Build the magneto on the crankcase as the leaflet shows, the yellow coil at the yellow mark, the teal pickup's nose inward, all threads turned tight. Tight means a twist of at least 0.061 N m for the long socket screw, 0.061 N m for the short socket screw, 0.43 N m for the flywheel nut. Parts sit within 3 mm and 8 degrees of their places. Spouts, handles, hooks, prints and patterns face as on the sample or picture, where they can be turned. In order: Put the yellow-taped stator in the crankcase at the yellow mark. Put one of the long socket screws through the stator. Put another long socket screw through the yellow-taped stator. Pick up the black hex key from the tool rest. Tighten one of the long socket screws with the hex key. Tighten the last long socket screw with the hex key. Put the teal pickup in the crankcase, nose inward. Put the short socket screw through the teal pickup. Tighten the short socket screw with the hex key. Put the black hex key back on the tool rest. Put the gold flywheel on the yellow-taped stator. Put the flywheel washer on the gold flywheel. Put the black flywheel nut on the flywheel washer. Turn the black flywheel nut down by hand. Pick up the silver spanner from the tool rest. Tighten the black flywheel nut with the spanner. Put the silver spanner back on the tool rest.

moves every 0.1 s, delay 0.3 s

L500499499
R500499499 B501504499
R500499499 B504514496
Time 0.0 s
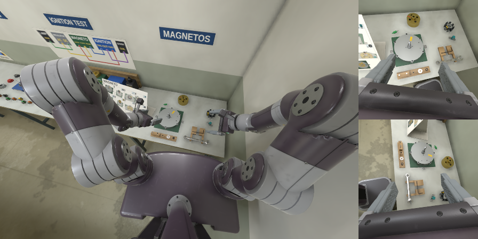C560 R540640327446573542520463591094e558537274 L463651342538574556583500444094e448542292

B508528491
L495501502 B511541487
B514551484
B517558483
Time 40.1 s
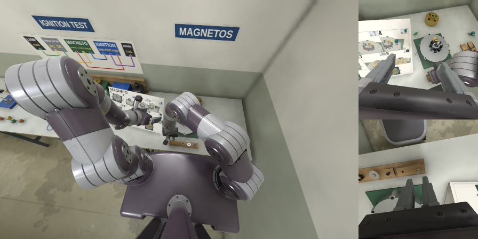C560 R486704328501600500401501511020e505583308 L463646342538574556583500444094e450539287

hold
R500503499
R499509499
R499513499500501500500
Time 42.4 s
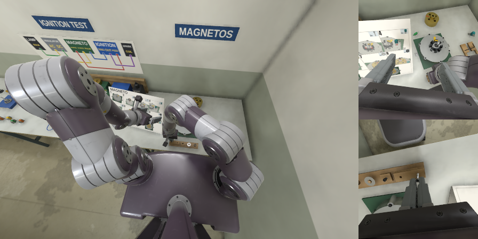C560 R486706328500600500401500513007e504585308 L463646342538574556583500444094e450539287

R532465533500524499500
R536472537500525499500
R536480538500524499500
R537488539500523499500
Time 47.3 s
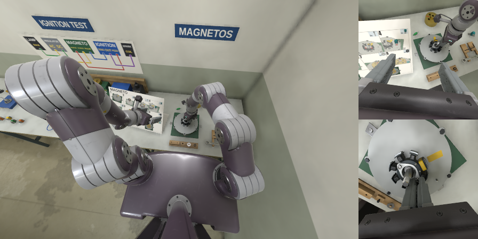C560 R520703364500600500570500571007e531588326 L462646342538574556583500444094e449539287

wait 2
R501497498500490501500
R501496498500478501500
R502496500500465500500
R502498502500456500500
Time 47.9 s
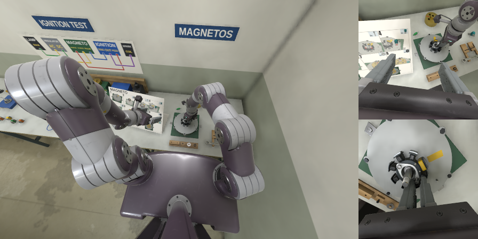C560 R520704363500600500570500572014e531588326 L462646341538574556583500444094e449539287

R501499503500452501500
R501499503500452501500
R501499502500462500500
R500499501500474500486
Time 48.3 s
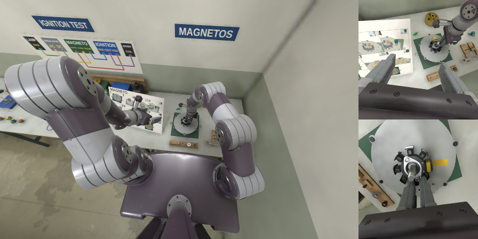C560 R521703364500600500532500595014e531588326 L462646341538574556583500444094e449539287

R500500499500487500500
hold
hold
R501499498
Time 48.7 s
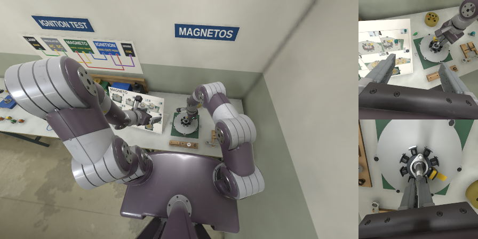C560 R521703365500600500475500597007e531588327 L462646341538574556583500444094e449539287

hold
hold
hold
hold
hold
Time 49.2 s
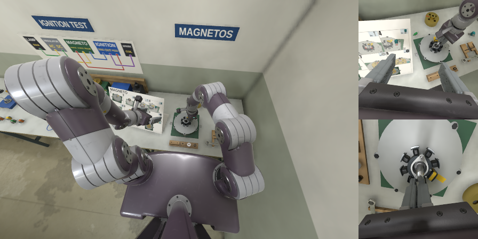C560 R521703365500600500474500597006e532588327 L462646341538574556583500444094e449539287

R501500499
R501501499
R501502499
R501501499
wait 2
R501501498500508500500
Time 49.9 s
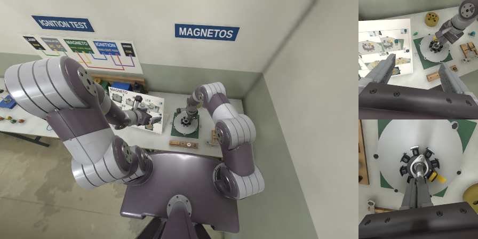C560 R521703365500600500474500597006e532589327 L463646341538574556583500444094e449539287

R501501497500518500500
R501501496500527500500
R501501496500532499500
R500501496500535499500
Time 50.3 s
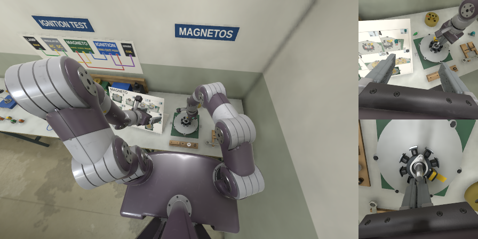C560 R521703365500600500486500599006e532589327 L463646341538574556583500444094e449539287

R500501496500536500500
R500501496500536500500
R500501496500535500500
R500501496500529500500
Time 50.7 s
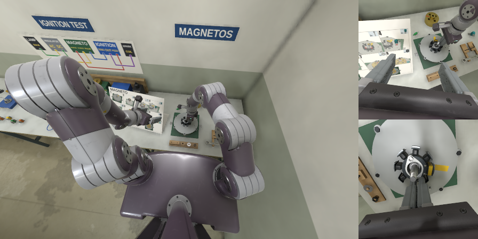C560 R521703364500600500533500594006e531588327 L463646342538574556583500444094e449539287

R500501497499521500500
R500501497499511500500
hold
R501501498500501500500
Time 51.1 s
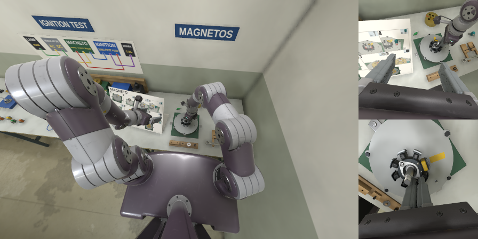C560 R520703363500600500568500573006e531588326 L463647342538574556583500444094e449539287

hold
hold
R501501498500500500510
R501501498500500500508
hold
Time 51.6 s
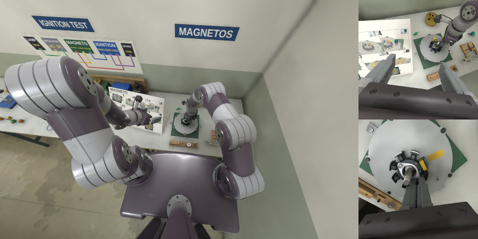C560 R520703363499600500571500571006e531588326 L463646341538574556583500444094e449539287

hold
hold
hold
R501494499500499500500
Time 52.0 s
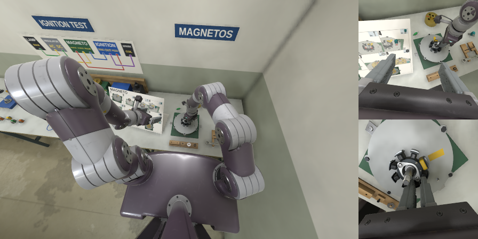C560 R520704363500600500571500571014e531588326 L462646341538574556583500444094e449539287

R504487498499497501500
R514478494498492503500
R526474489497487505500
R540477484497484507500
R550484480496484509508
R555493478496485511500
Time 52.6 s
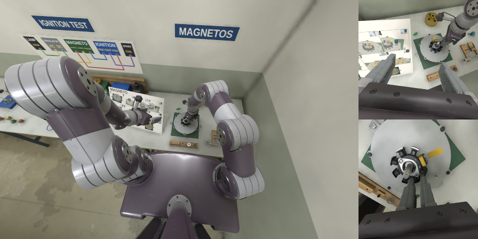C560 R524698361497600498565503576014e536581324 L463647341538574556583500444094e450539287

R556500477498486512500
R556505476501487513500
R555509476503489513500
R554514477506491513500
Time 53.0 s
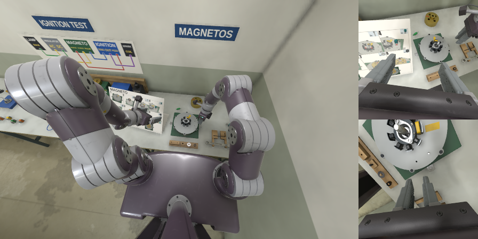C560 R544692354485599492545514588022e555576322 L462646342538574556583500444094e449539287

R552519478509491513500
R545525481512491511500
R535529484513490509500
R521527488511491506500
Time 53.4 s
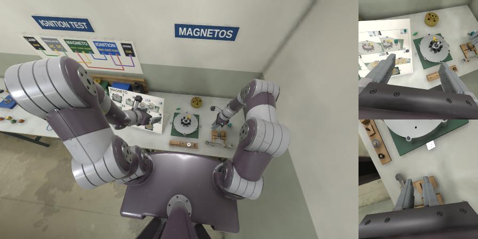C560 R567697345467594495528515595022e577582317 L462646341538574556583500444094e449539287

R510520492508493504500
R503511496
R500504499501499500500
hold
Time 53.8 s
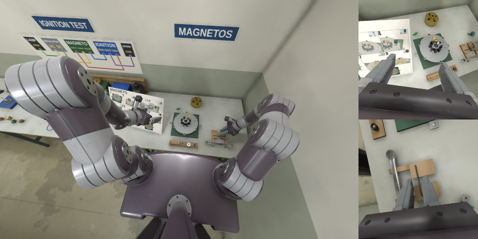C560 R579708339456590504514502599022e589594313 L462646342538574556583500444094e448539287

hold
hold
hold
hold
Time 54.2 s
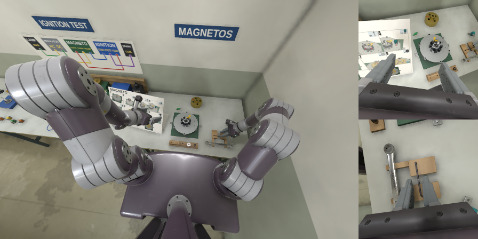C560 R580710339455589505512500599022e590596313 L462646342538574556583500444094e449539287

R499499499
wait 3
R498502499
R496506499
R494511499501500500500
R493514499
R493515499
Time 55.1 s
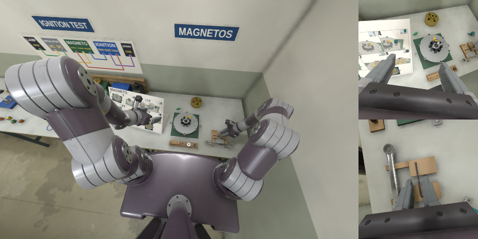C560 R579711339455589505512500599022e590597313 L462646342538574556583500444094e449539287

R494513499
R495508499
R497504499
R498502499
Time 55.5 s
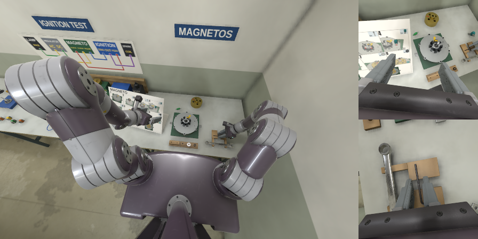C560 R577718339455589505512500599022e589602314 L462646342538574556583500444094e449539287

hold
hold
R500498499500500500478
hold
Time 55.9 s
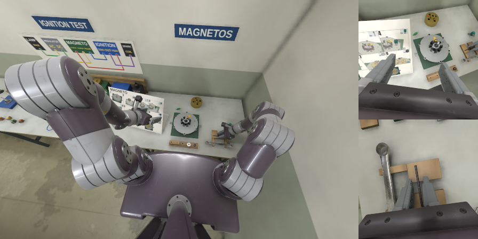C560 R576719339455589506512500599022e589603314 L462646342538574556583500444094e449539287

hold
hold
hold
hold
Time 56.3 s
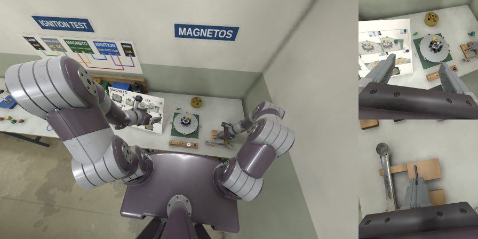C560 R576719339455589506512500599004e589603314 L462646342538574556583500444094e449539287

R499495499501498499500 L497496506503503503500
R499489499501496498500 L495492516506508506500
R498482500502487495500 L495488526510515511500
R496478501503478491500 L497486532513522515500
R493478503505470488500 L504486530514527518500
R490480505506464487500 L511488524514530519500
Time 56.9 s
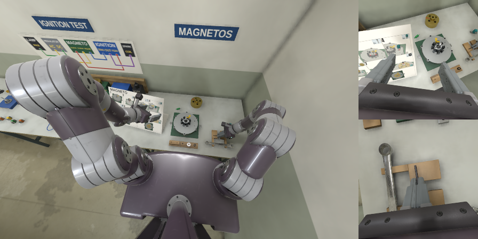C560 R576715339458590504504498600004e587599315 L461644348538573557575512435094e449539289

R488482506506461488500 L518491515512532519500
R487483506506461488500 L522495508511533518460
R486484507506462489500 L524498502511533518460
R485484508507462489500 L524499497510533517460
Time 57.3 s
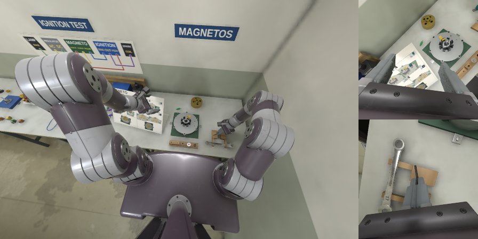C560 R573708340473596496462494592004e579590317 L464640358541572555542538418094e450539291

R482484510509462490500 L524500494510533517466
R478483513511463491500 L523502493510533517500
R471480517516466492500 L521504497510534516500
R464477522521469494500 L520504502510534515500
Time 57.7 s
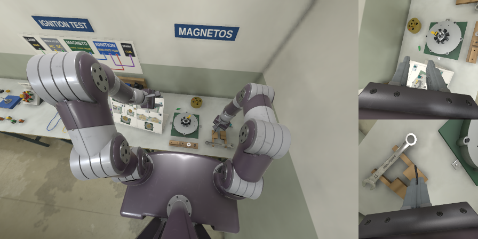C560 R567701344493600496418496557004e566582318 L474639359546577544488555417023e453539292

R457476527526470496500 L518505509511534514500
R454475529528472497500e474487488 L518506513513534514500
R451476531530473497500e475493492 L518507514513533514500
R450478532530474497500 L518507514513533514500
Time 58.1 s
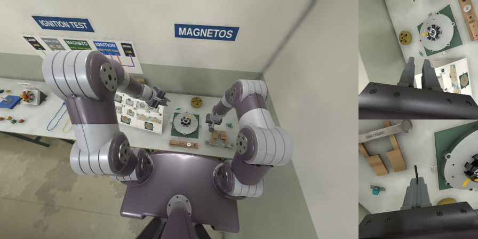C560 R551691354500597525400499505004e551572312 L483642360546583532435556449020e457541297

R451480532531474497500 L518507515513534513500
R452481534532475498500 L518508514513534513500
R454485536532477498500 L518510514512534513500
R458489535531480499500 L517510514512534513500
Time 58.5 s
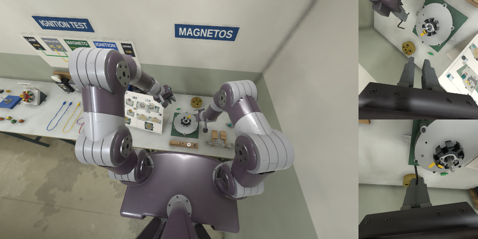C560 R531682367489578561406511469004e541572309 L491645367543587525411545498020e461545305

R469494528525486500500 L517512514513534513500
R481498519518492500500 L516513513513534513500
R492499510510496500500 L515514510512532512500
L513514508510530511500
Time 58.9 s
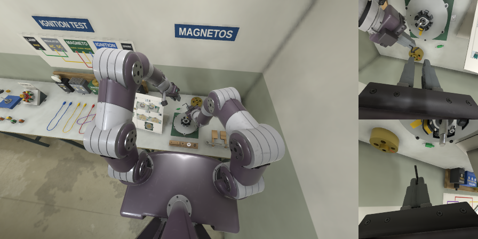C560 R513678381470549582418530451004e536584313 L498650373537591520416524549020e466550312

L509512506508523509500
L506508504505515506500
L503503501503507503500
hold
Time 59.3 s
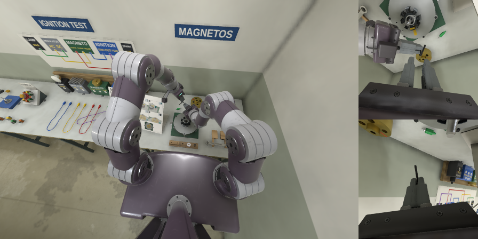C560 R510677383466542584420534451004e535588314 L503656378530594518443502582020e471555318

hold
L500499499500500500500
hold
hold
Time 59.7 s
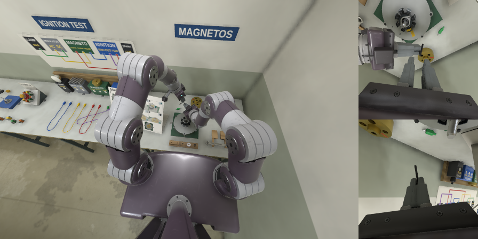C560 R511677383467542584420534451004e536588314 L504657378529594519448499585020e473556318

R501499500
hold
hold
hold
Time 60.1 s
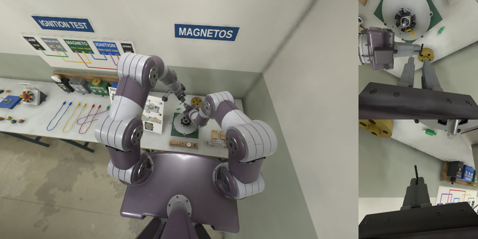C560 R511678384467542584420534451004e536588314 L504657378529594519448499586020e473556318

L501507502
L503516505500499500500
L505522506
L506523506
L506520504
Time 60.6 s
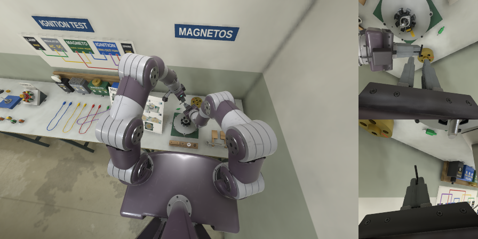C560 R511677384467542585420534451004e536588314 L504660380529594519448499585020e473558321

L505514502
L503507500
hold
hold
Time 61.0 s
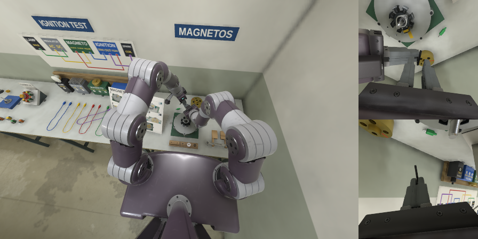C560 R511677384467542584419534451004e536588314 L507669382529594518448499585020e476565325

hold
hold
hold
L501499499
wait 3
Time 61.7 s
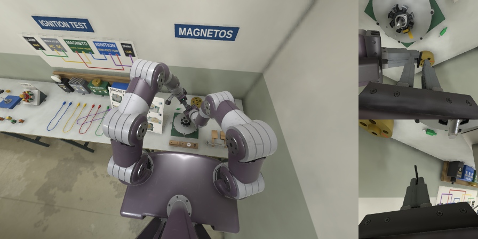C560 R511677384467542584420534451004e536588314 L507670382529594519447499585020e476565325

hold
L501499499500500500480
hold
hold
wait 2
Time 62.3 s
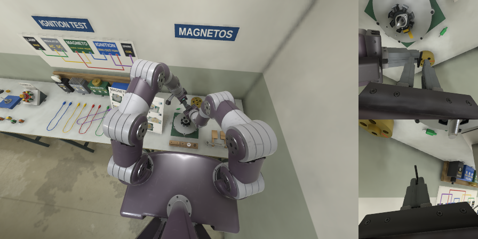C560 R511677384467542585419534451004e536588314 L507670382529594519448499585004e476565325

hold
R500499499500500500521
hold
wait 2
R501497495
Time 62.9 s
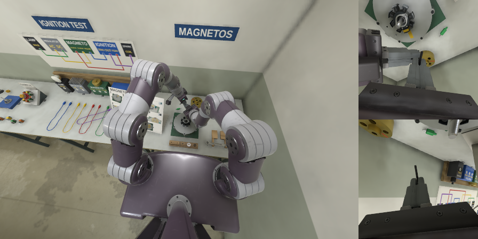C560 R511677384467542584419534451015e536588314 L507670382529594519448499585003e476565325

R504495489
R506493485 L500499499
R506491484
R504493488
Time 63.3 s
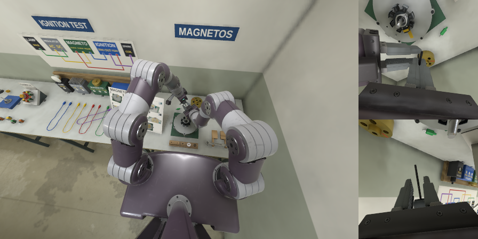C560 R512677382467542584419534451025e536586313 L507670382529594519448499585003e476565325

R502497494
hold
R500499499
hold
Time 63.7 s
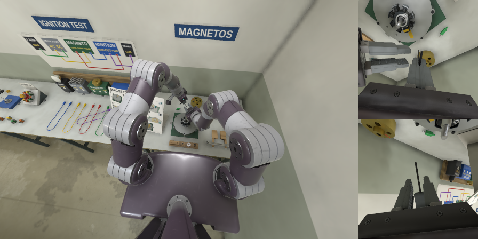C560 R513674377467542584419534451025e537584312 L507670382529594519448499585003e476565325

R502496498499501500500 L500498498499496500500
R506492497495503501500 L500497497497490499500
R514489493488508501500 L499498494493481498500
R525488488481514502500 L498499491489470497500
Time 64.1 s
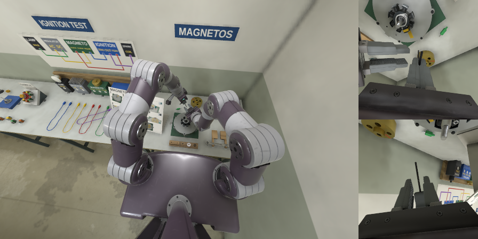C560 R514674377467542584419534452025e537583311 L507669382528594519446500584003e476565325

R534492483475519503500 L498500490487461496500
R541499480471522504500 L498502489485457496500
R544506478469524505516 L498505489485456497500
R545510478469525505500 L498506490485456498500
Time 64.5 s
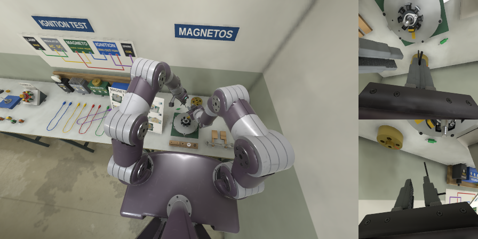C560 R523670373479561576411520460025e540570306 L507669379525595517418512556003e477563325

R544513477469525504500 L498506490486455499500
R543514478470526504500 L498507489487454500500
R538514480473528507500 L498507490488454500500
R532512482478530510500 L499507489489455501500
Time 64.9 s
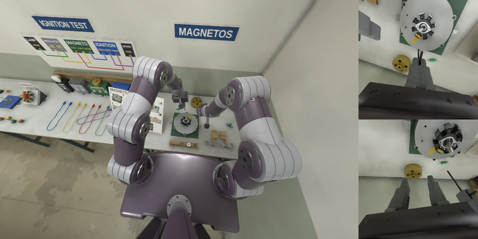C560 R541674364495588547401501488041e546562305 L506672375520597511402521492003e479564326

R525510486484533512500 L499507489490455502500
R518508489490535514500 L499508489491454502500
R514506491493537515500 L499509490492454503500
R512506492494537516500 L499509490493454504500
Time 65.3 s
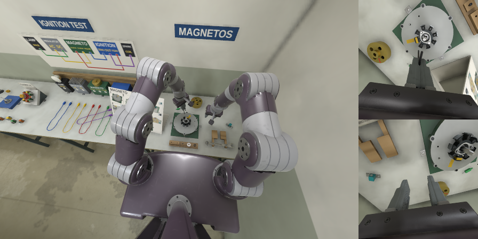C560 R555679357496598519406490532041e554564310 L505675371513599506428513432003e481565326

R511506493495536516500 L500509490494455504500
R511506494495536516500 L500509492496457505500
R512505494495536517500 L500509494497464504500
R512506494495536517500 L500507496499474503500
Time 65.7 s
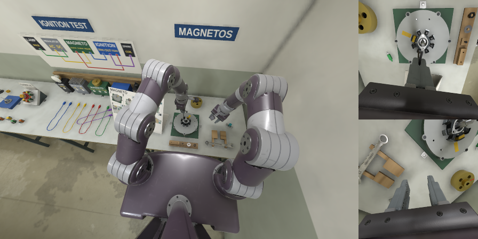C560 R560682354482597515439476576041e563567310 L505679368505600502485503401003e485567327

R511506494495536517500 L500503497499484502500
R510506494495536517500 L500501498500493501500
R510506494495536518500
R511507494495536518500 L499499499
